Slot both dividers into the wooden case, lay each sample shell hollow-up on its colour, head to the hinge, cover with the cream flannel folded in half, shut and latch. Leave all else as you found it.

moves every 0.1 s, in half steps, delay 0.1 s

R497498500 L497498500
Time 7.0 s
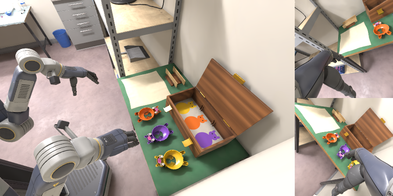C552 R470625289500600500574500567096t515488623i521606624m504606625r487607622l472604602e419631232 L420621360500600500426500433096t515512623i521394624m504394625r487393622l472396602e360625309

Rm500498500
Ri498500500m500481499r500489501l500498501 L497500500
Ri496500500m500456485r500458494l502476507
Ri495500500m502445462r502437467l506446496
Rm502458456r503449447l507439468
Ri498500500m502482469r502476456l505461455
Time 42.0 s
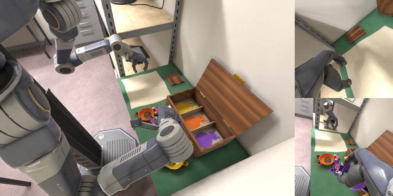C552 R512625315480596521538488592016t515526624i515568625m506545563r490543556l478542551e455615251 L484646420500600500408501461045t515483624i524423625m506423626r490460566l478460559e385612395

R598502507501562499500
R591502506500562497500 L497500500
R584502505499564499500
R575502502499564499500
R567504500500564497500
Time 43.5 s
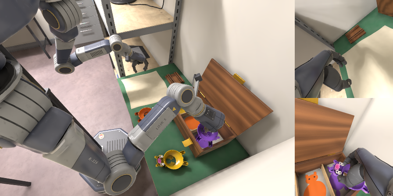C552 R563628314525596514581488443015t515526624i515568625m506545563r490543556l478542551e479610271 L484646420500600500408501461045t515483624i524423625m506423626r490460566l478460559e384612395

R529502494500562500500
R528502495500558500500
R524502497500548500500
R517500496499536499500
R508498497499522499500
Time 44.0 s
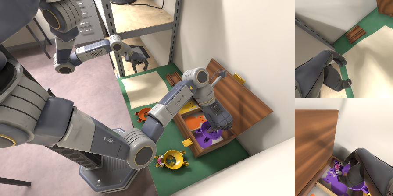C552 R571629313528596501543488410015t515526624i515568625m506545563r490543556l478542551e491601284 L484646420500600500408501461045t515483624i524423625m506423626r490460566l478460559e384612395

R501498499500508500500t501506499i501493499
Rt501503499i501496499m500500501r500500501l500499501
Rm500500502r500499502l501499502
Rt500504499m500499503
R500510497r500499502l501499502
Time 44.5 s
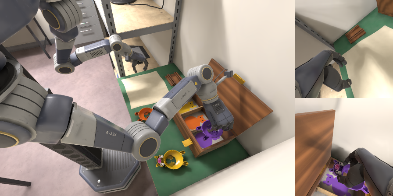C552 R572629313528596498537487408017t515525624i515568625m506545564r490542557l478541552e492600286 L484646420500600500408501461045t515483624i524423625m506423626r490460566l478460559e384612395

R500526497
R497542497e496506496
R497554497
R500560497
R499560499
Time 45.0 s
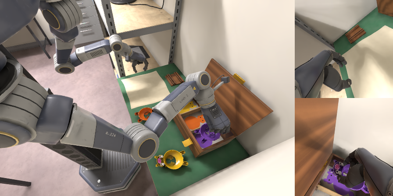C552 R572641312528596498537487408016t515525624i516568625m506544566r490542559l479540553e490602285 L484646420500600500408501461045t515483624i524423625m506423626r490460566l478460559e384612395

R497556500t500505499m500500501
R497548500
R499536499t500506499i500495499
R497526497m500501500
R497516497t501506499m500501499l500501500
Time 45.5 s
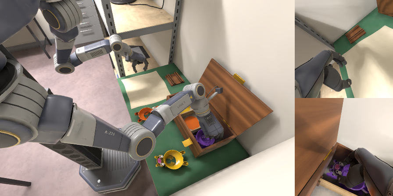C552 R572653312528596498537487408016t515525624i515568625m506544567r490542559l479540553e488603287 L484646420500600500408501461045t515483624i524423625m506423626r490460566l478460559e384612395

Rr500500499
hold
Rt501507499i501493499m500500499r500501499l500500499
Rt501508499i501492499m500500498r500501498
R499502499t501504499i501496499m500500499r500500499
Rt500499500i500500499m500500501r500499501l500500501
R499500499t500498500i500502500
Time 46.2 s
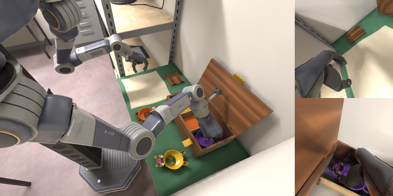C552 R572654312529596498537487408016t515525624i515568625m506545565r490542558l478541552e488603287 L483646420500600500408501461045t515483624i524423625m506423626r490460566l478460559e384612395

R499498499t500497500i500503500r500500501
R499486499t500496500i500504500
R499468499t500494500i500506500m500500502r500500502l500500501
R494444498t500494500i500506500m500499504r500499503l500500502
R488422495m500499505r500499505
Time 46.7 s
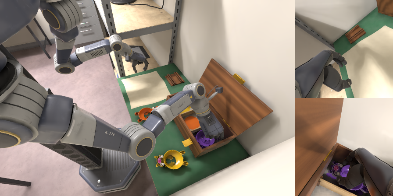C552 R572647312528596498537488408026t515519624i515575625m506544568r490541560l478541554e488603286 L484646420500600500408500461045t515483624i524423625m506423626r490460566l478460559e384612395

R471414485500502503500t500497500i500503500m500499505r500499505
R446424474496504507500m500500504r500499503l500500502e494506473
R424448462495508512500m500500503r500500502e484514470
R409472455494510516500l501498503e471524472
R411488456494510516500t500499500r500500501l501498503e456534493
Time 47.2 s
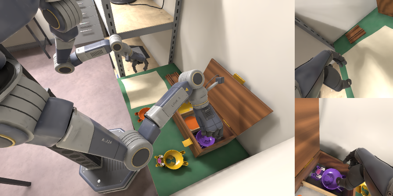C552 R554630304519598494533488406030t515516624i515578625m506543574r490540565l478540558e484607279 L484646420500600500408500461045t515483624i524423625m506423626r490460566l478460559e384612395

R429494466497510513500e438542531
R442496472495508512500e428542557
R443498471494506510500e428532557
R437496468495508512500e428524554
R433496464495508512500e428518554
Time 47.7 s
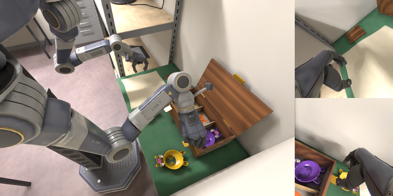C552 R536629296508599491527489404030t515515624i515578625m506543574r490540566l479539559e466616291 L484646420500600500408500461045t515483624i524423625m506423626r490460566l478460559e384612395

R428498463494508513500i500501501e432514549
R424506462494512516500e433508545
R423514461494514519500t500499500e436502542
R428534463494516524500e447498533
R440558471493518529500e463496526
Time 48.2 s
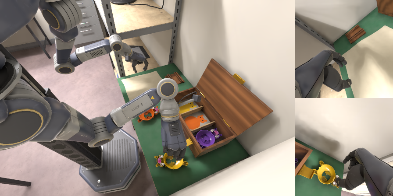C552 R518632286492599487519488402031t515515624i515579626m506543574r490540566l479539559e448618302 L483646420500600500408501461045t515483624i524423625m506423626r490460566l478460559e384612395

R456564480495518527500e479496521
R471550488496514520500e492496515
R483528493498508511500e498498509
hold
hold
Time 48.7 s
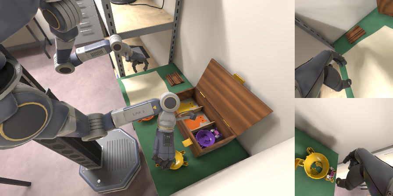C552 R510643283475596485510487401032t515515624i515579626m506543574r490540566l479539559e445618305 L484646420500600500408500461045t515483624i524423625m506423626r490460566l478460559e384612395

hold
R500502500
R506518502e499496510
R513534503e500492518
R513542503e500490524
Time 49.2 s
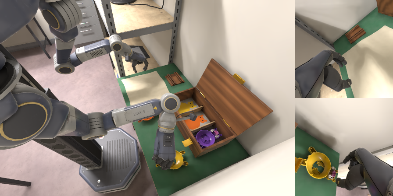C552 R512648284475596485511487401032t515514624i515579626m506543574r490540566l479539559e445617307 L484646420500600500408501461045t515483624i524423625m506423626r490460566l478460559e384612395

R510542504e500490521
R507536504e501494511
R503528503t500504501i500495500e500500503
R501516499t500505501
R500506497t500505500i500494499
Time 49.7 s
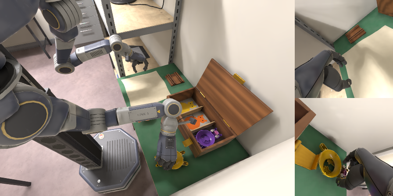C552 R514656285475596485511487401027t515517625i515576626m506543574r490540566l479539559e445616310 L483646420500600500408500461045t515483624i524423625m506423626r490460566l478460559e384612395

R499502499t500505500i500493500
Rt500505500
R499502499t500504500i500495500
R499502499t500505500i500494500
Rt500502499i500495499
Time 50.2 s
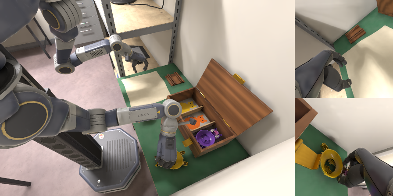C552 R514656285475596485511487401018t515523625i515569626m506543574r490540566l479539559e445616310 L484646420500600500408501461045t515483624i524423625m506423626r490460566l478460559e384612395

Rt501506498i501492498m500500499r500500499l500500499
Rt501511498i502488497m500500497r500500497l501500497
Rt501512497
R497498497t500512498m500500497r500500497l501501497
R491482495i501489497m500500497r500500497l501500497
R484462494500498500500m500500497l500500498e488498505
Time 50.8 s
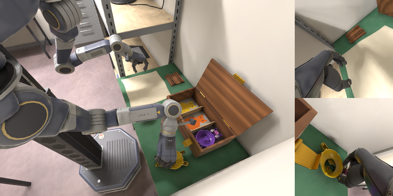C552 R513654284475596485511487401015t515525624i516567625m507544569r491540561l479539555e445616309 L484646420500600500408500461045t515483624i524423625m506423626r490460566l478460559e384612395

R477440490500492500500t501511498m500500497r500500497l500500498e476492518
R472426489500484500500e466488526
R484416497500466500500m500500497r500500497l500501498e464486529
R505412507500448500500e467490522
R517422523499440501500m500500497r499501498l500501498e478496504
